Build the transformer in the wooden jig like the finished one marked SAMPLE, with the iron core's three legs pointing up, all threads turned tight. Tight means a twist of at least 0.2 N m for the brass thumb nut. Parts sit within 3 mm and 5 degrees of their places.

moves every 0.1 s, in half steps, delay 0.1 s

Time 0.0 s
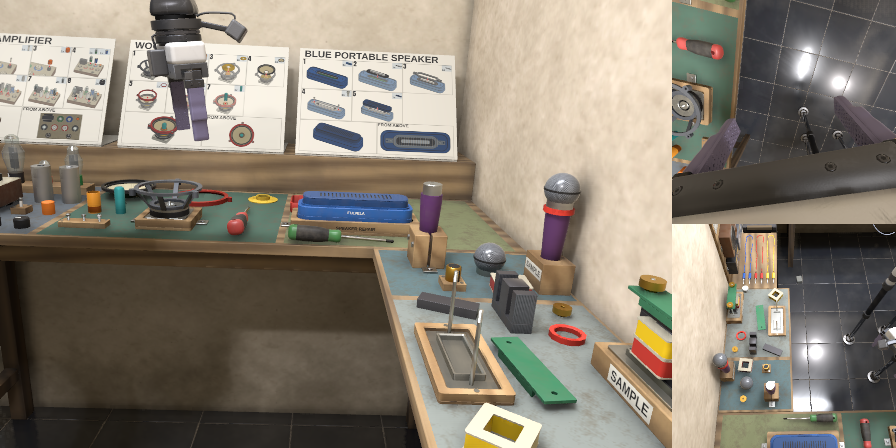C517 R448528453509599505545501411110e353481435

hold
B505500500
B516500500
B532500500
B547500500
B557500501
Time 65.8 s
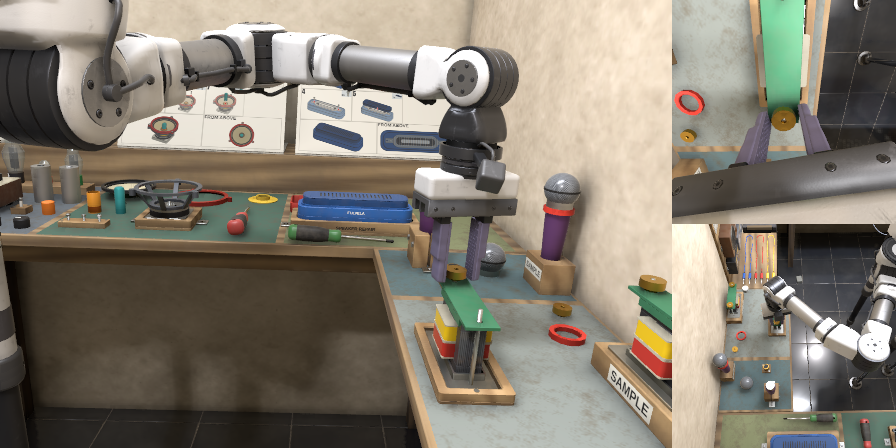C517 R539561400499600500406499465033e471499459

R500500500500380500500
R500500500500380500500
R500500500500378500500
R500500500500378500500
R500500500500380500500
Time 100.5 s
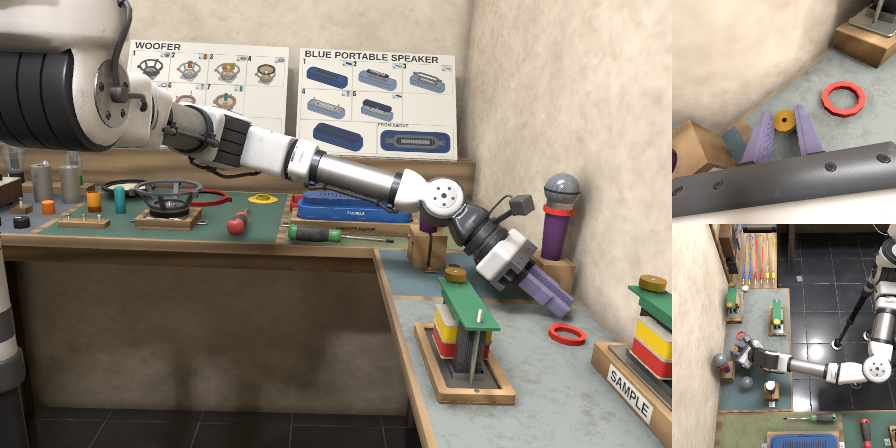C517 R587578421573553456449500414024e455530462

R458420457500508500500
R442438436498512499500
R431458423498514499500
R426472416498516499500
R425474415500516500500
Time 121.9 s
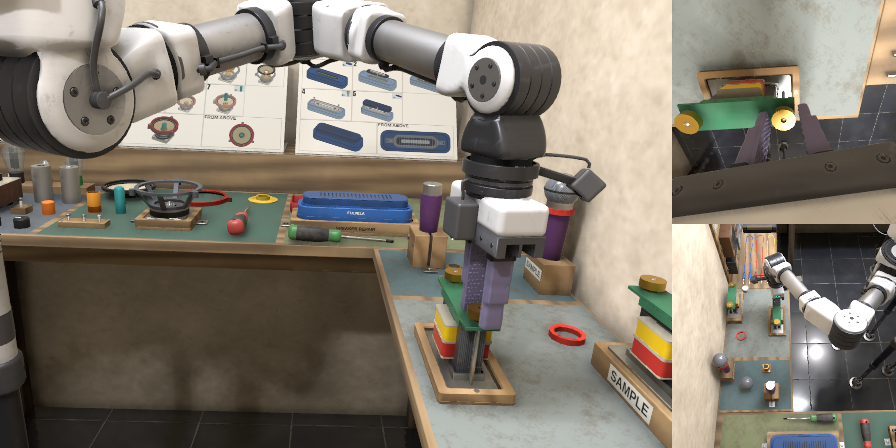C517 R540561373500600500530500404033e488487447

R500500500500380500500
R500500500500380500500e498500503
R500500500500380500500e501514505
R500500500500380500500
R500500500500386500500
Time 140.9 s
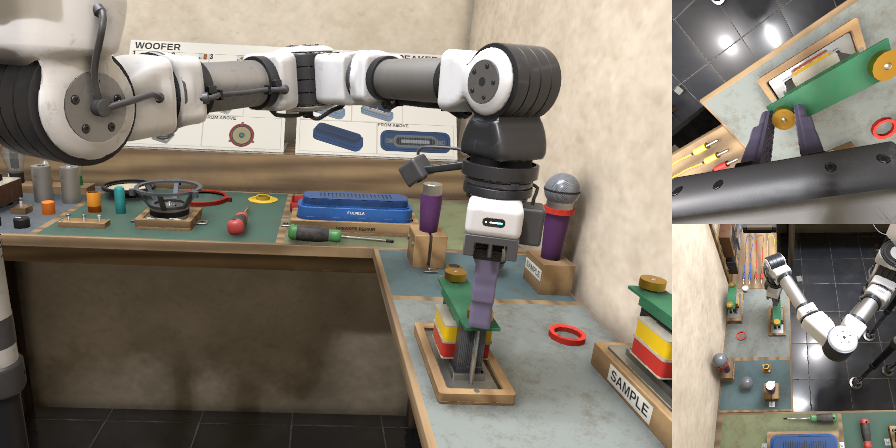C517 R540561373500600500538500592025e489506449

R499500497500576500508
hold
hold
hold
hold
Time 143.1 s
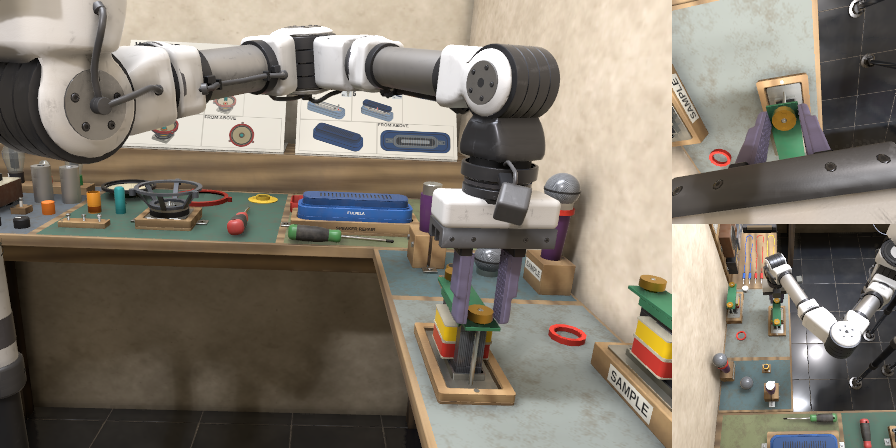C517 R540561373500600500402500481033e489500449

R500500500500378500500
R500500500500380500500
R500498500498380499500
R500498500498380499500e495484501
R500500500500380500500
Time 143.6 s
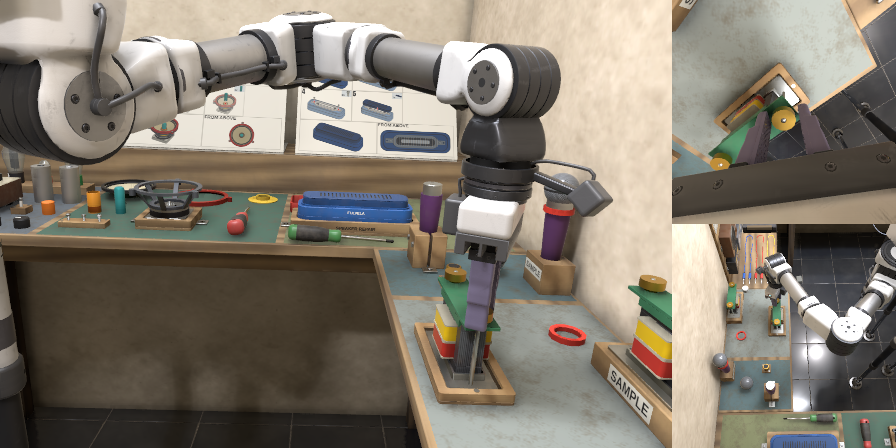C517 R540561373500600500468500405033e488495448

R500500500500380500500
R502500501500378500500
R500500500499378502500
R500500500499380502500
R500500500500380500500e498482496
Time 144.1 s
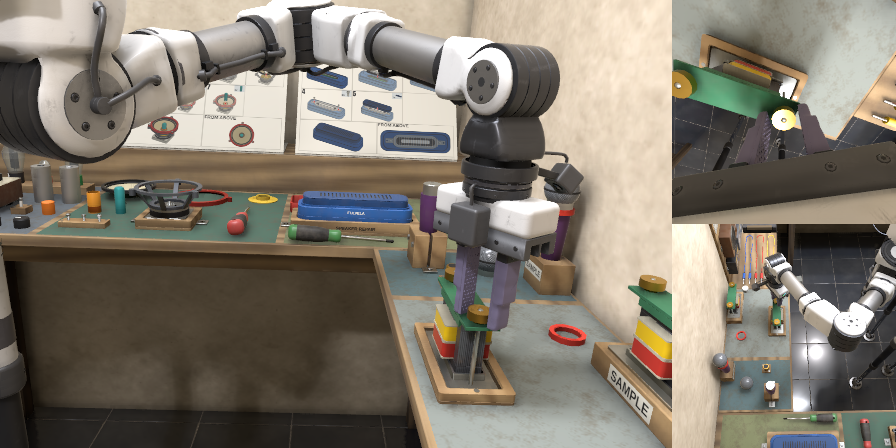C517 R540561373500600500566500425033e488489447

R500500500500380500500
R500500500500380500500
R500500500500388500500
R500500500500426500500
R500500500
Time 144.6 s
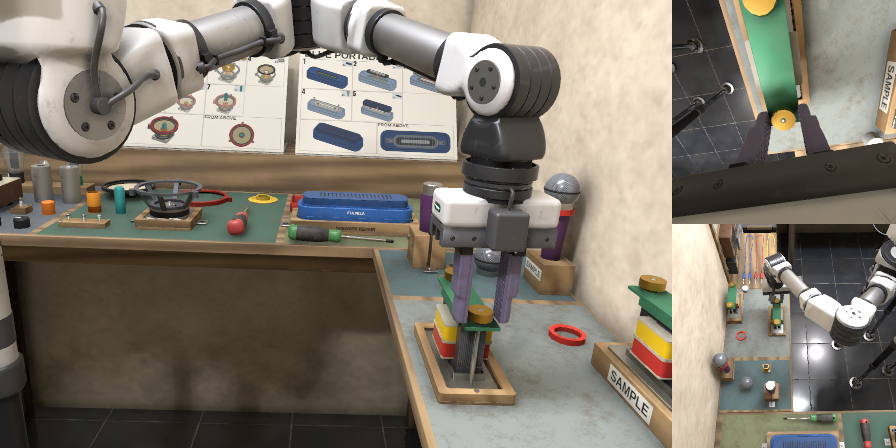C517 R540561373500600500598500518033e487483446

R500500500500494500500
R500500500500500500467
hold
hold
hold
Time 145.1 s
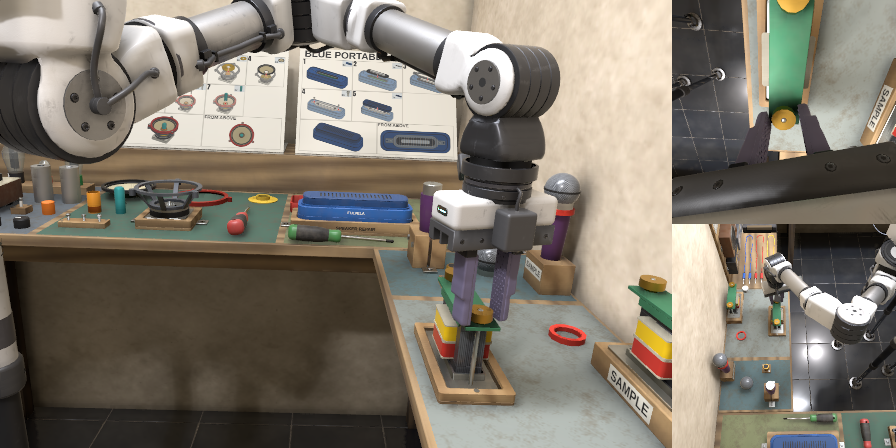C517 R540561373500600500595500531033e487482445

hold
hold
hold
hold
R500500500500546500500
R500500500500592500500
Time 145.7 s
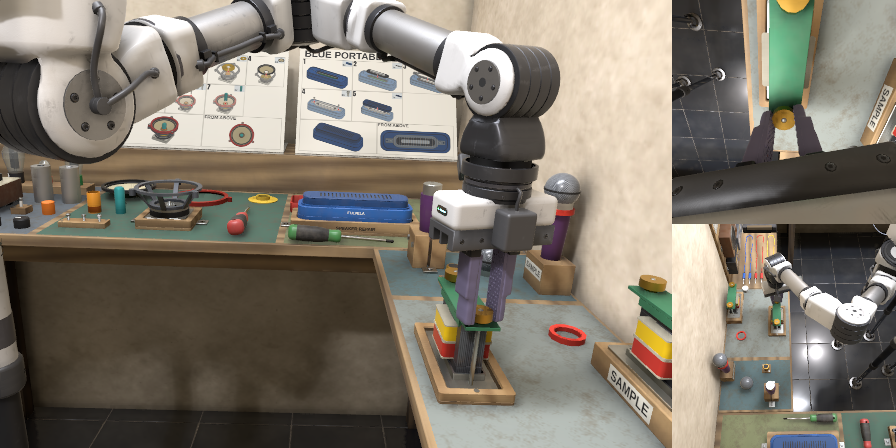C517 R540561373500600500596500530023e487482445

R500500500500616500500
R500500500500616500500
R500500500500618500500
R500500500500620500500
R500500500501620498500e502530508
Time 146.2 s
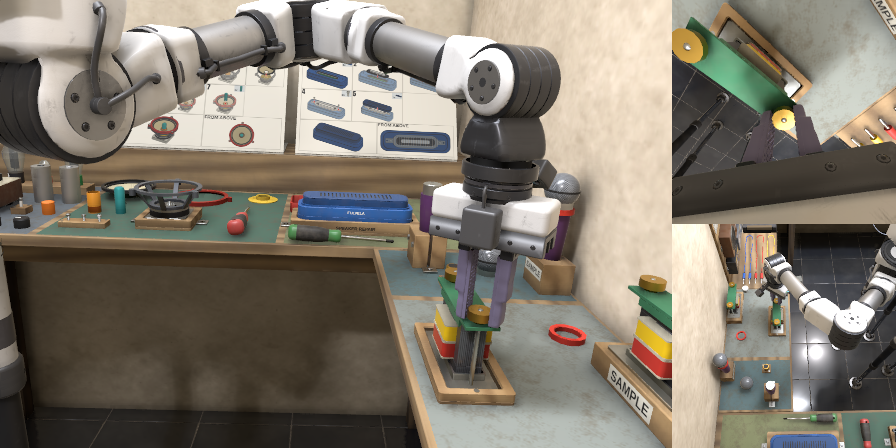C517 R540561373500600500577500436023e488488447

R500500500501618498500
R500500500500618500500
R500500500500618500500
R500500500500618500500
R500500500500618500500
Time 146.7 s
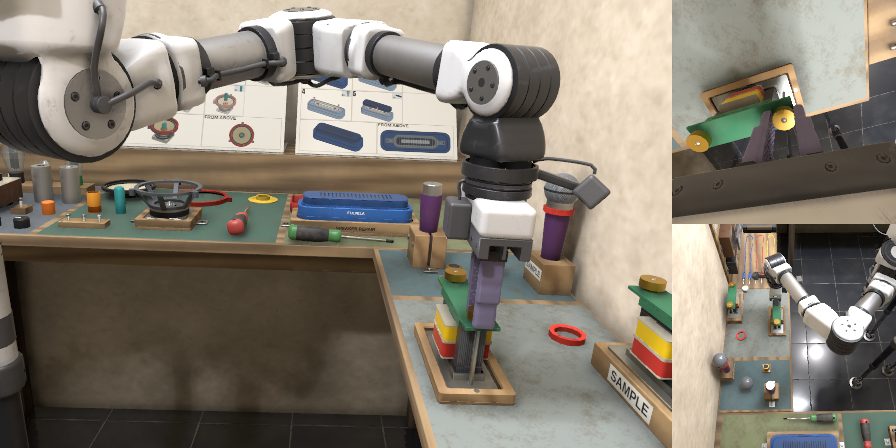C517 R540561373500600500485500401023e488494448

R500500500500620500500
R500500500500620500500e500522504
R500500500500620500500
R500500500500618500500
R500500500500620500500
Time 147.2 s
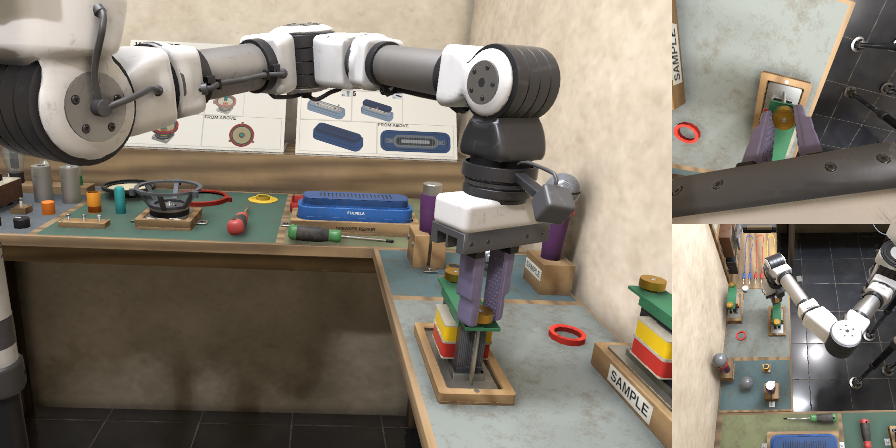C517 R540561373500600500408500461023e489499449

R500500500501622498500
R500500500501622498500
R500500500500622500500
R500500500500622500500
R500500500500614500500e502518501
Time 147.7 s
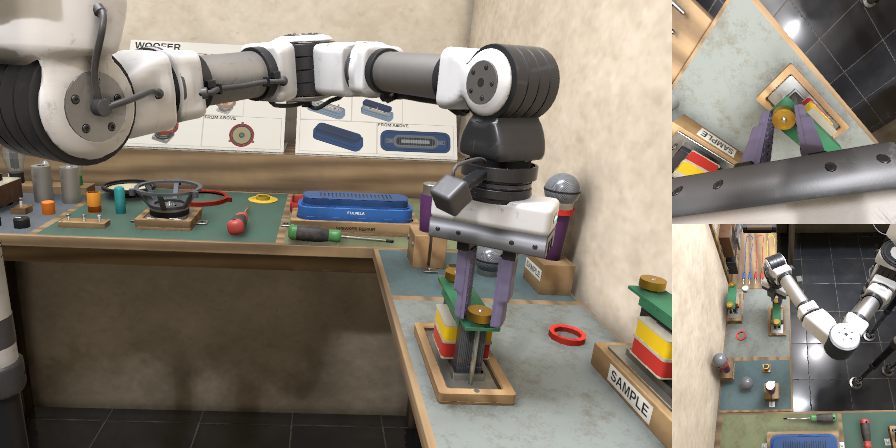C517 R540561373500600500419500559025e489502449

R500500500500576500500
hold
hold
hold
R498500499501544498500
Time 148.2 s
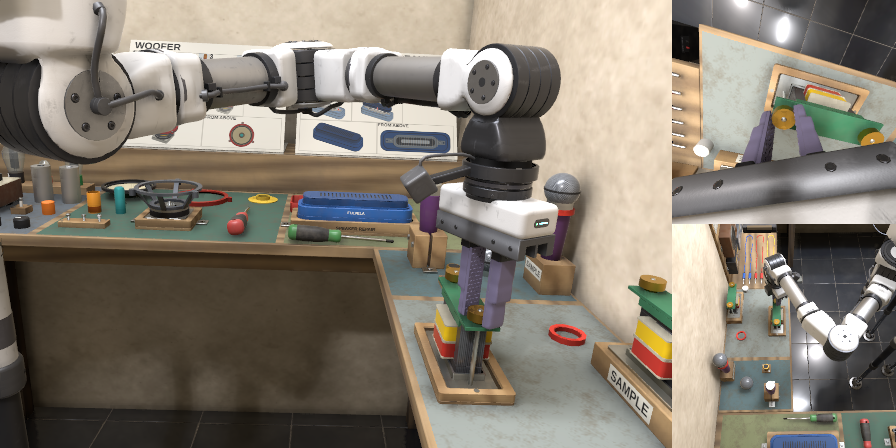C517 R540561373500600500450500587024e489505450

R498500499501584498500
R500500500500608500500
R500500500500608500500
R500500500500606500500
R500500500500600500500
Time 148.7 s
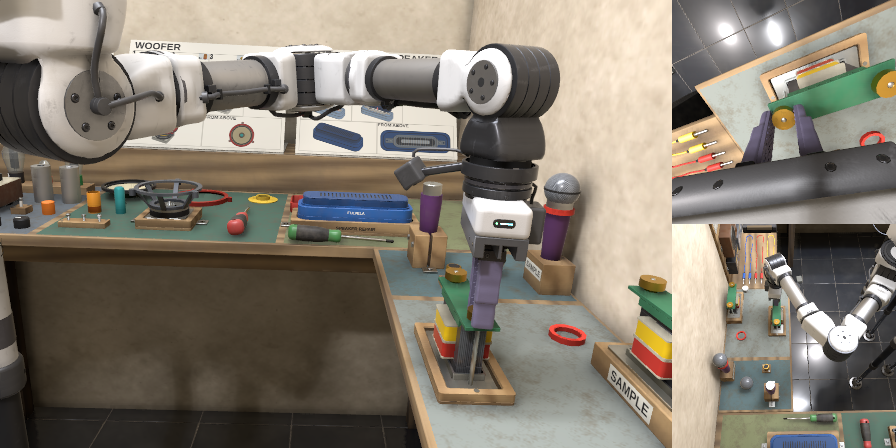C517 R540561373500600500520500598025e489506450

R500500500500568500500
R500500500500530500500
hold
hold
R500500500500500500513
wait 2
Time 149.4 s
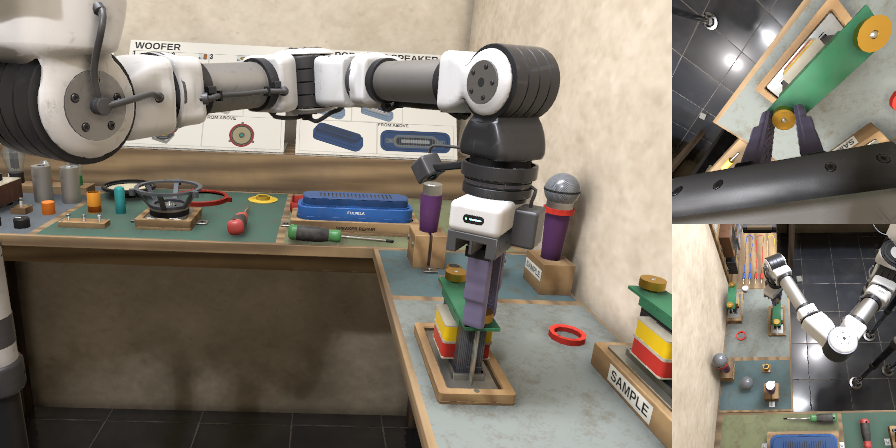C517 R540561373500600500556500583025e489507450

hold
hold
hold
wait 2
R501480503500482500500
R500464507500458500503e497486501
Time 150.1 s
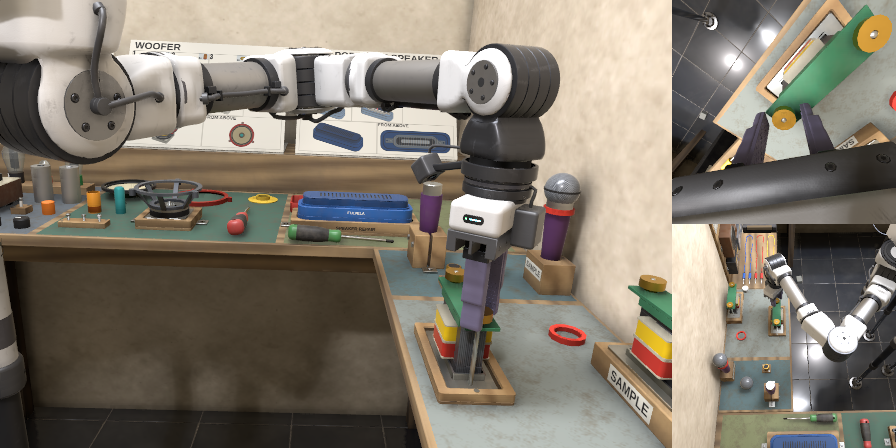C517 R540561373500600500556500583038e489507450

R500468512500426500500
R498488515500404500500
R499498518500394500500
R500498516500392500500
R500498516499390502500
